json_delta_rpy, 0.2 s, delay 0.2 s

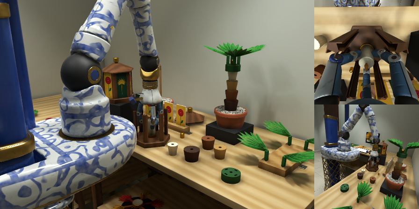R 398 107 833, -1 0 -100, 50 87 -1, 28, tips 0 -23 146, 19 11 146, -19 11 146. Base. Camera -324 -737 1247, 64 71 -29, 74 -67 -2

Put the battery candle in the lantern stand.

{"arm": {"position": {"x": 0.1, "y": 0.0, "z": -0.4}, "grip": 0.23, "thumb": {"thumb_x": 0.0, "thumb_y": -2.4, "thumb_z": 0.5}, "index": {"index_x": 1.2, "index_y": 1.2, "index_z": 0.4}, "middle": {"middle_x": -2.0, "middle_y": 0.8, "middle_z": 0.3}}}
